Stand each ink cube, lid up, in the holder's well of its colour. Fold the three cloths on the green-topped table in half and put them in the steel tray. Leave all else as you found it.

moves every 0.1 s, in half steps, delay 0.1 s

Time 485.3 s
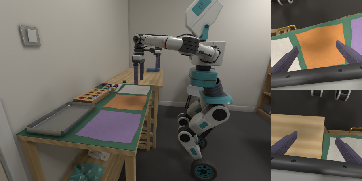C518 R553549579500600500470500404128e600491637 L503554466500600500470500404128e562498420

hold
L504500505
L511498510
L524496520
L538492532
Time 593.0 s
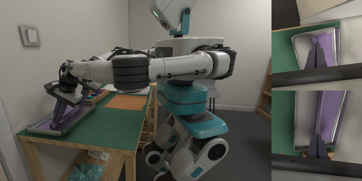C518 R416579431455589509413454517002e466511497 L407579385455589509413454518002e494514329

R518522497498500496500 L518524497499500494500
R516520497500500496500 L518522497
R514518498500500496500 L514516496498500496500e501498497
R510512498 L510510498
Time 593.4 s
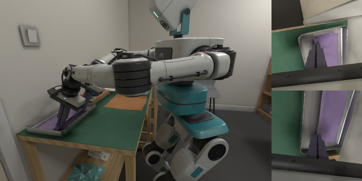C518 R420584430458590509411457518002e466513497 L411584384458590509412457518002e494516328

hold
hold
R500500500
hold
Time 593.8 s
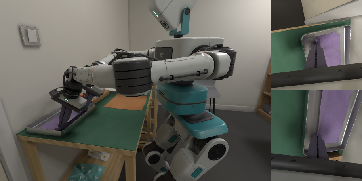C518 R421585430459591509411458518002e466514497 L412585384459591508411458518002e495515327

R500500500500500500518 L500500500500500500518
hold
hold
hold
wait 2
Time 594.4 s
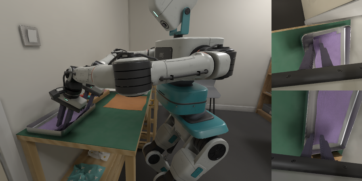C518 R421585430459591509411458518020e466514497 L412585384459591508411458518020e495515327

hold
R502496499 L500498500
R504492498 L502494499
R506486499 L506486499
R508482499500500500504 L508482499500500500504
R510476498 L512476497
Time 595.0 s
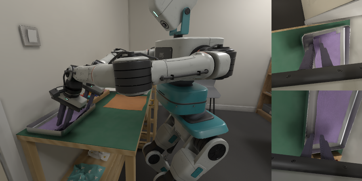C518 R422583430459591509411458518020e466512497 L413583383458591508411458518020e495514326

R512472497500500500516 L514472498500500500516
R516466497 L516466497
R518462497500500500528 L516462497500500500513
R516462497 L516460497
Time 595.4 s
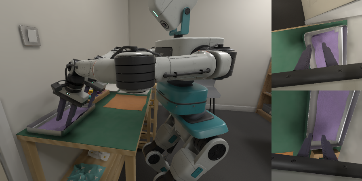C518 R425578429459591508411458518036e466510497 L415578383458591508411458518036e496511324

R516464497 L517462495
R514468498 L514470496
R512478497 L511478500
R504488498 L504488500
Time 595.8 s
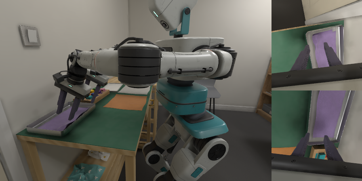C518 R429570428459591508411458518048e466506497 L419570382458590508411457518048e498508321

R500496500500500500503 L502498499500500500503
hold
hold
hold
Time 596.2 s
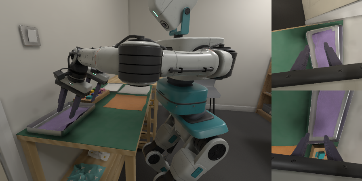C518 R429568428458591508411458518049e466505497 L420568382458590508411457518051e498507321

hold
hold
B500500496
B500500483
B500500465
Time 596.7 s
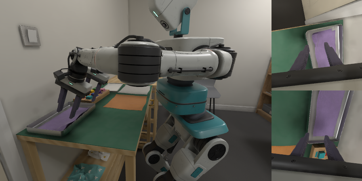C518 R429568430459591509411458518051e466506498 L419568383458590509412457519051e498507321

L499500503 B500500449
R502500504500502500500 L500500504 B500500440
B500500439
B500500444
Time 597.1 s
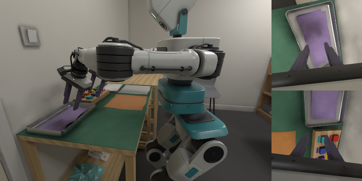C518 R432568451461591516416458533051e477506511 L415568407460591515416458533051e484507331

B500500455
R499500498 B500500470
L499498498
R498500496 L498500496
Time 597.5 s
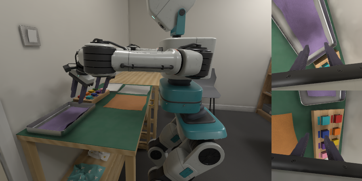C518 R436568467463591520420458543051e491506522 L414568425462591519420458543051e472507344

L500500496
hold
hold
hold
hold
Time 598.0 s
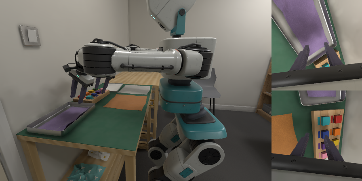C518 R436568466463591520420458542051e490506522 L414568424462590520420457542051e472507343

R506500504499498498500 L508500503499498498500
R516500506498498496500 L518500505
R528502514498496494500 L535500511498496494500
R538502518497494493500 L548502514496494491500
R550502524496492491500 L561502521495492489500
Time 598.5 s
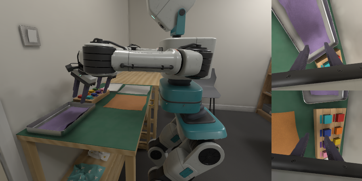C518 R439568468465592518418460541051e492506525 L418568425464591518418459541051e472507344

R558502527497492488500 L570504522497492488500
R560502529496492486500 L575504522497492488500
R560504529496490486500 L576502524494490487500e495490528
R561504530496490486500 L576502526494490487500e495488533
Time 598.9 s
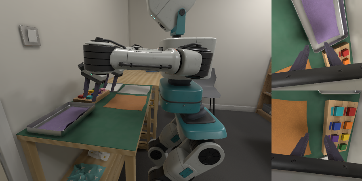C518 R453569474472595513412469536051e501506536 L435569430471595513412469536051e471505350

R563502530496492486500 L576504526496490486500e495490535
R562502528496492486500 L575504522496490486500
R561502530496490486500 L576502524494492487500
R561502530496490485500 L576502524494492487500
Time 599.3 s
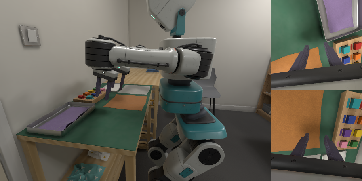C518 R465569479479597509408477532051e507507543 L449570435479597508408477531051e470504355

R558504529494490485500 L576504524496490486500
R558512527494490487500 L573512523496490485500
R556524524496490486500 L572524521496490485500
R550540520496494485500 L559542516496492486500
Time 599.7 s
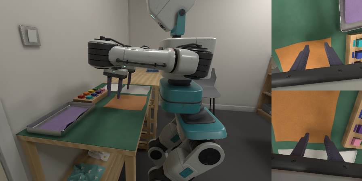C518 R478571486488599503404488525051e518509551 L466571440488599503404487525051e470504363

R541554515496498486500 L543556510497496488500e499526522
R527558508500500489500 L528558505498500490500
R514554503499500494500 L517552504499500492500
R507540501498500496500 L509540501499500494500
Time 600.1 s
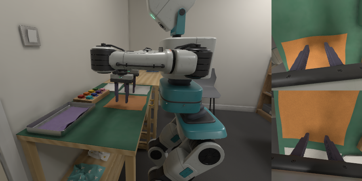C518 R487583489498600501402498522051e524514554 L477583443497600500402497522051e470512368

R505524502499500498500 L504526500
R502510499
L499502498
hold
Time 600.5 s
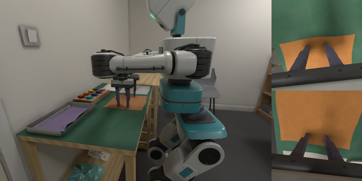C518 R488587489500600500402500522051e525515554 L477588443499600500402499522051e470514368

L500500500
R500500500
R500504500 L500506500
R500510500 L500510500
R500512500 L500512500
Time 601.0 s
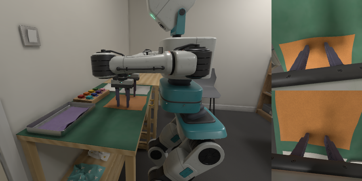C518 R488588489499600500402499522051e525516554 L477588443499600500402499522051e470514368

R500510500 L500512500500500500497
R500510500499500498497 L500510500500500500496
R500508500 L500508500500500500509
L500506500
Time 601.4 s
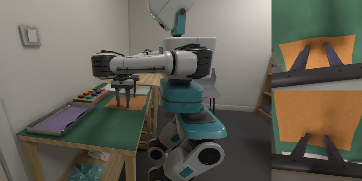C518 R488588489500600500402500522051e525516554 L477588443500600500402500522051e470514368

R503506501
R501504502
R500504500500500500496 L500504500500500500494
hold
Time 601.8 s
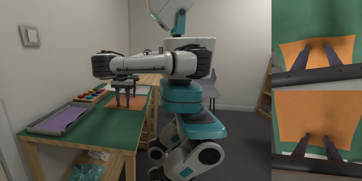C518 R488588489500600500402500522045e525516554 L477588443500600500402500522050e470515368

hold
hold
R500506500500500500494 L498504501500500500495
hold
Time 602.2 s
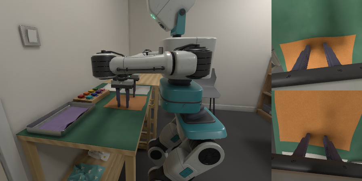C518 R488588489500600500402500522045e525516554 L477588443500600500402500522044e470515368

R500506500500500500494 L498506501500500500494
hold
R501504502500500500495 L500504500500500500495
hold
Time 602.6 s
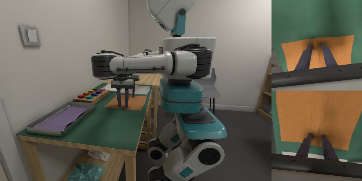C518 R488588489500600501402500522034e524516554 L477588443500600500402500522034e470515368

R500506500500500500494 L500506500500500500494
hold
R498506501500500500495 L498504501500500500495
hold
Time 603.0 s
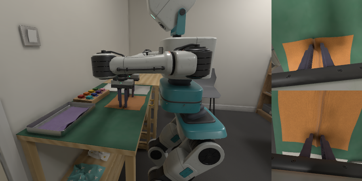C518 R488588489500600501402500522024e524516554 L477588443500600500402500522024e470515368

R498506501500500500494 L497506499500500500494
hold
R501504502
hold
R498500501 L498500501
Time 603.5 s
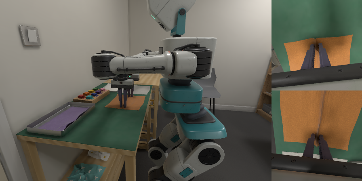C518 R488588489500600500402500522014e524516554 L477588443500600500402500522014e470515368

hold
L500502500
hold
R500502500
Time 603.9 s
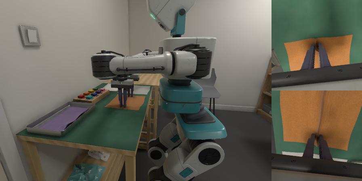C518 R488588489500600501402500522014e524516554 L477588443500600500402500522014e470515368

hold
R500504500 L500504500
R500506500 L500506500
hold
R500506500500500500495 L500508500500500500495
hold
R500506500500500500495
L500506500
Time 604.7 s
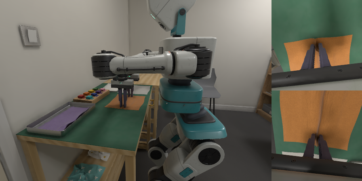C518 R488588489500600501402500522009e524516554 L477588443499600500402499522014e470515368

hold
hold
R500506500499500498497 L498506501500500500497
hold
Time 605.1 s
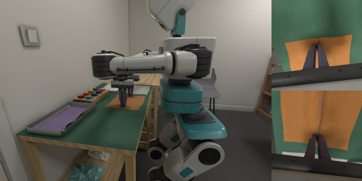C518 R488588489500600501402500522008e524516554 L478588443500600500402500522008e470515368

R500506500500500500500 L497506499500500500505
hold
hold
R498504501500500500505
